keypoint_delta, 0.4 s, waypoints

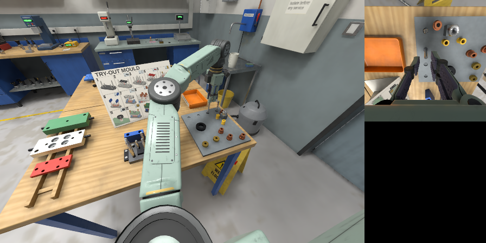R 162 371 605, 0 100 0, 33 0 -94, 26. Base. Camera 494, 0 68 74, 100 0 0

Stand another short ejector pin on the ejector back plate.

R496531497500500505503500497
